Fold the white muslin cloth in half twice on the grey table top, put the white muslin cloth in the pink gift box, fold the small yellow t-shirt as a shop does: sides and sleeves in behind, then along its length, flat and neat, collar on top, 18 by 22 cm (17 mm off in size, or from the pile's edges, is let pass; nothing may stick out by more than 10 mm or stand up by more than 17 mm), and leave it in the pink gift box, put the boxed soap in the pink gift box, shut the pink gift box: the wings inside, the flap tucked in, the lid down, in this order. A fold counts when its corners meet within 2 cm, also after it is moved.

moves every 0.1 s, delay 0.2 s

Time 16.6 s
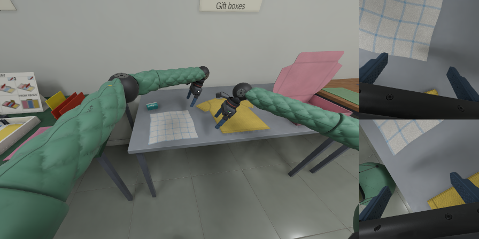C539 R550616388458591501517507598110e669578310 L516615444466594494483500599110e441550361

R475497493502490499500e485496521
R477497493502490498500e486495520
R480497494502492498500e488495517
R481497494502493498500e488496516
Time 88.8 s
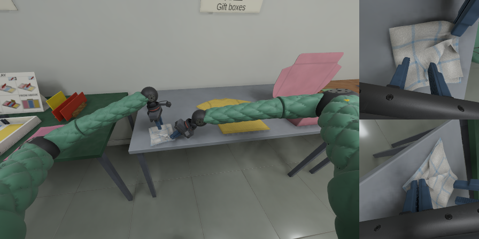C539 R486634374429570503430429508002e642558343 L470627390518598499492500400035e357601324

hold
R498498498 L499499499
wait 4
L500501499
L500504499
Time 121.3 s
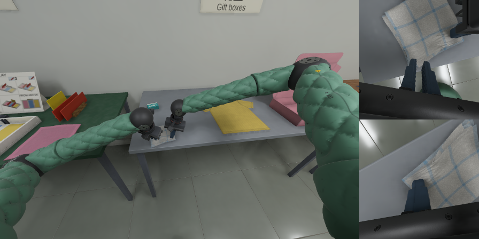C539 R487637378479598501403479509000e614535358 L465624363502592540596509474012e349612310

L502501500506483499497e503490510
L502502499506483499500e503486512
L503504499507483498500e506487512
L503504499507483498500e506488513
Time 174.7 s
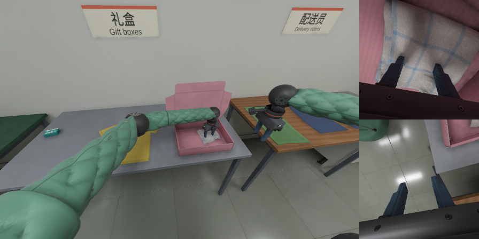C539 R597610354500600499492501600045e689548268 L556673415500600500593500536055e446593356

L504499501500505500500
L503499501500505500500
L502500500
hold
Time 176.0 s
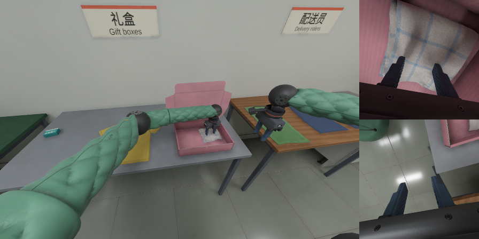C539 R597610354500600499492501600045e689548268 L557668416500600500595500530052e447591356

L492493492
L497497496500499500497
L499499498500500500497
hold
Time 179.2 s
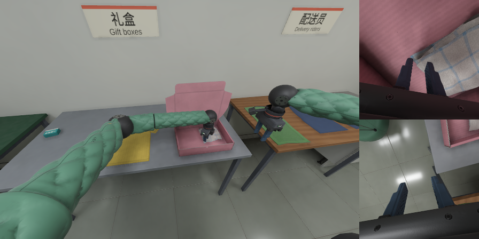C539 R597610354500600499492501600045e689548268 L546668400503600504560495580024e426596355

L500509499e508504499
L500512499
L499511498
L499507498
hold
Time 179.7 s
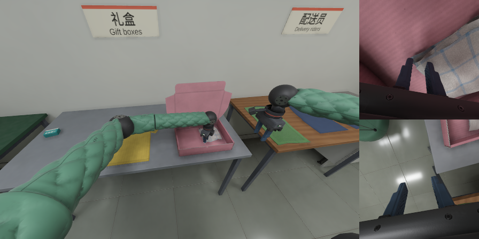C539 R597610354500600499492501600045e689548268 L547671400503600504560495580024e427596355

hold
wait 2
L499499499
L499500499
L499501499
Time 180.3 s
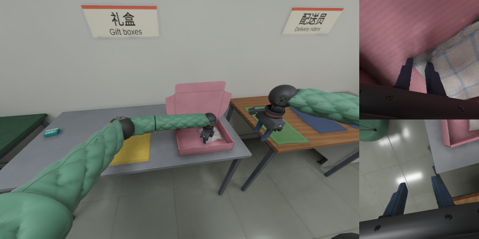C539 R597610354500600499492501600045e689548268 L547673400503600504560495580024e427598354

hold
hold
hold
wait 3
L499500498500500500497
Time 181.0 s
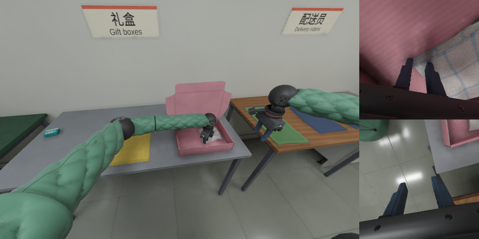C539 R597610354500600499492501600045e689548268 L547674400503600504560495580024e427598354

hold
L498500497500500500497
hold
L497500497500500500496
L497500496
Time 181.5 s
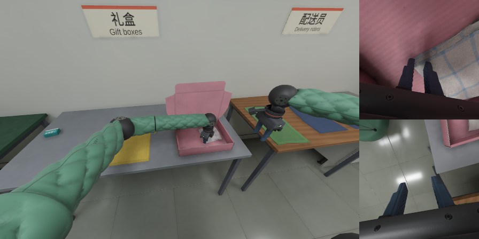C539 R597610354500600499492501600045e689548268 L546674400503600505560495580019e427598354

hold
hold
hold
hold
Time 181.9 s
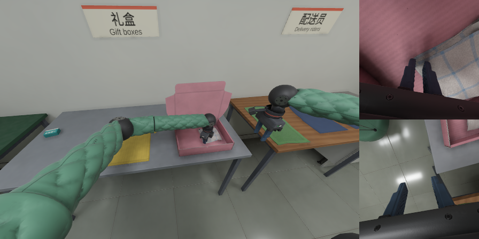C539 R597610354500600499492501600045e689548268 L546674399503600505560494580015e426598354

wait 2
L499500499500500500496
L500500500501500499500
L500500500502500498494
L500500500503500498500
L500500501503499498497
L501500501502499498500
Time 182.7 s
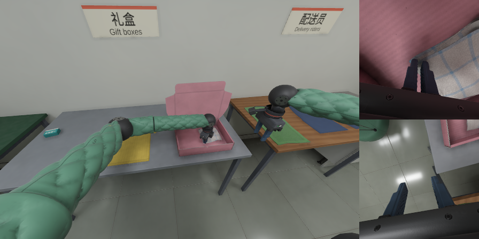C539 R597610354500600499492501600045e689548268 L546674400505600507560491580008e425598354

hold
L500499500
L500499500501500500500
hold
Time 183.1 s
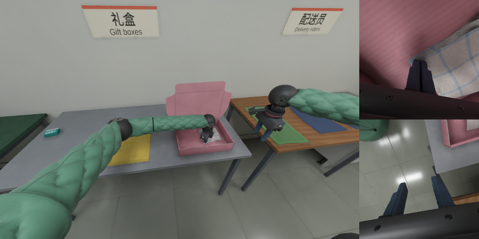C539 R597610354500600499492501600045e689548268 L547673400507599509559489580002e425599354

L499500500
hold
L499499499
hold
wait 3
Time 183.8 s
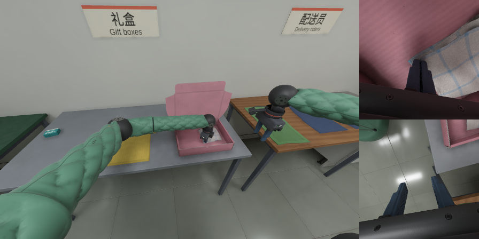C539 R597610354500600499492501600045e689548268 L547673400507599510559488580002e425599354

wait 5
L499500500
hold
L499499499
hold
hold
hold
L499500499
hold
hold
L499499499
hold
hold
L499500499
hold
L499499499
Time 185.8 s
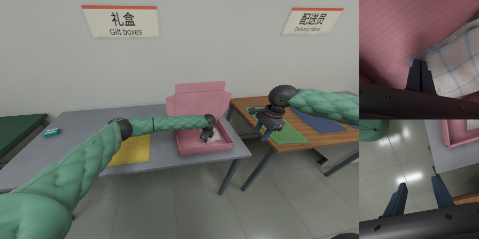C539 R597610354500600499492501600045e689548268 L547673400507599510559488580002e425599354

hold
hold
hold
L499500499
hold
hold
L499499499
hold
L499500500
hold
L499499499
hold
hold
hold
L499500499
hold
L499499499
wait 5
L499500499
hold
hold
L499494500500501495500
L500489500500501491500
L499486501499501489500
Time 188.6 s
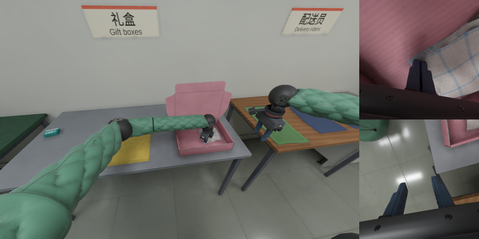C539 R597610354500600499492501600045e689548268 L547673400507599510559488580002e423600353

L501486500499501490500
L500490500500500493500
hold
hold
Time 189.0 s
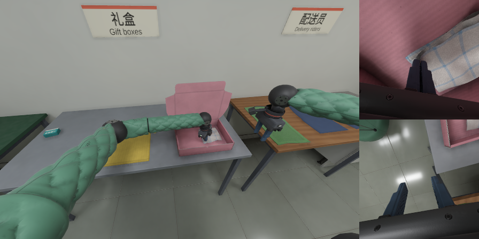C539 R597610354500600499492501600045e689548268 L547669401520598508558481579002e418602352

hold
hold
L498498498
L497499496
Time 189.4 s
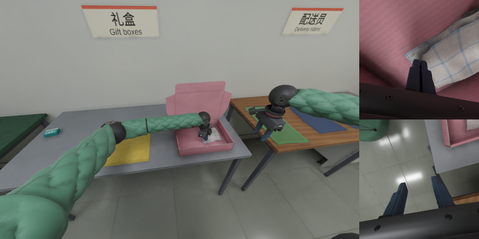C539 R598610354500600499492501600045e689549268 L547668401523597509557479579002e416602351

L497499494
L497499493
L497499493
L497500493
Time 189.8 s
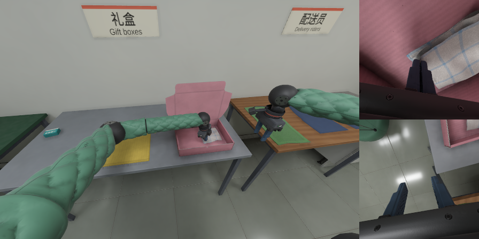C539 R597610354500600499492501600045e689548268 L547668400523597509557479579002e415603351

L498499494
L498499496
hold
hold
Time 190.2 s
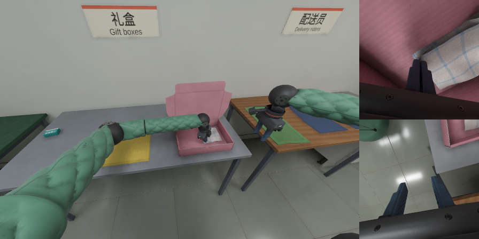C539 R598610354500600499492501600045e689549268 L546669397523597509557479579002e414603351

hold
L498498499
L496497499
L495497499
L495497499
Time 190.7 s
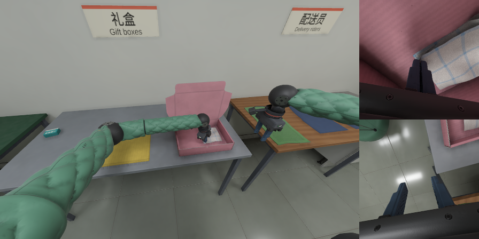C539 R598610354500600499492501600045e689549268 L545669397523597509557479579002e414603351

L495498499e502498501
L495498499
hold
hold
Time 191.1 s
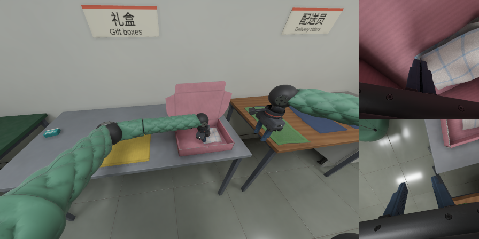C539 R598610354500600499492501600045e689549268 L544668397523597509557479579002e412602351

hold
L499501500502500497500
L500504500504500495500
L499506500505500494500
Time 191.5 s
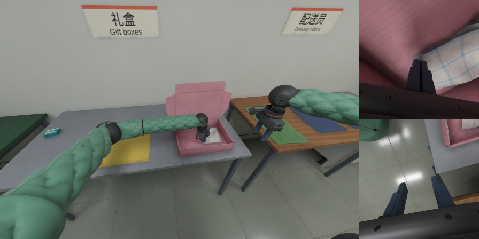C539 R598610354500600499492501600045e689549268 L543669397524597510557478579002e411603350

L500505499505500493500
L499506500505500493500
L500505500505500494500
L500502499503500496500
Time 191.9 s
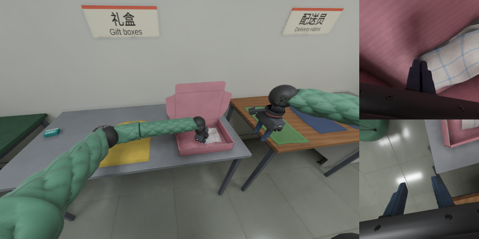C539 R598610354500600499492501600045e689549268 L544671398532594515555469578002e408606348

hold
hold
hold
L498498498500500500507
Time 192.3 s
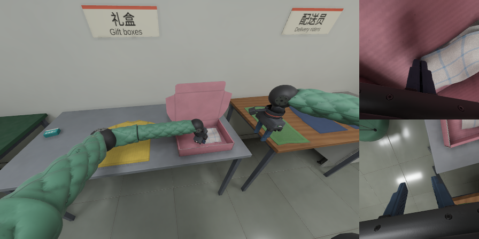C539 R598610354500600499492501600045e689549268 L544673398536591519553464576002e405609346

L497498496500500500513
L497498496
L497499495500500500508
L497499495
L497499495
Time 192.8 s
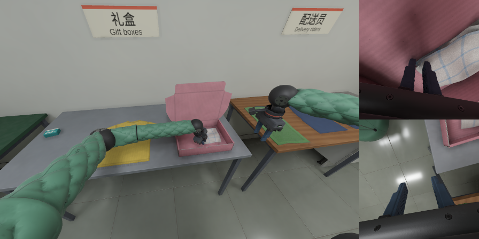C539 R598610354500600499492501600045e689549268 L543672397536591519553463576021e404609346

hold
hold
hold
L497499496
L495499494500500500504
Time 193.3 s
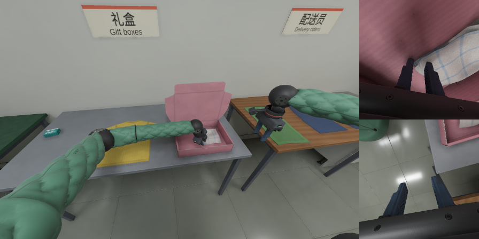C539 R598610354500600499492501600045e689549268 L542672396536591519553464576021e403609346

L495499493500502502500
L496498495500505504510e506493505
L499496498499507506500e513486510
L501495503499509508504
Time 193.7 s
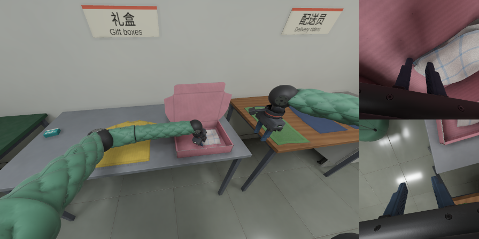C539 R598610354500600499492501600045e689549268 L541672394534592518557465575031e402608346

L503492506499509507500
L503490507499508507503
L503490506499506506500
L503490506500506505503
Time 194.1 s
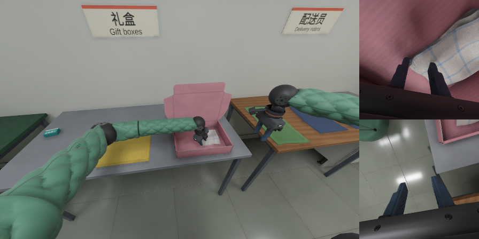C539 R598610354500600499492501600045e689549268 L542669396526596512568473568038e408601350

L503492507500506505500
L504491507500505505503
L504491507499505504500
L503492506499505504500
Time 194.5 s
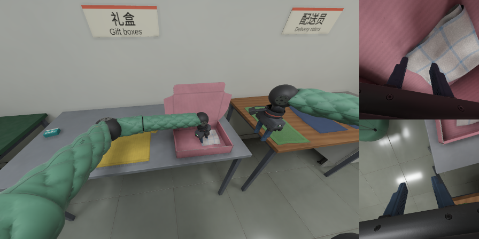C539 R598610354500600499492501600045e689548268 L544666400520598510576478562044e414596353

L502493505500504503500
L501494504500502502500
hold
hold
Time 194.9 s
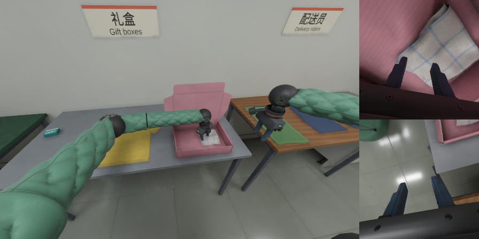C539 R597610354500600499492501600045e689548268 L545664402516598508580483558044e418594354

hold
L503499501500503501503
L508500504500506503505
L512501507499509505500
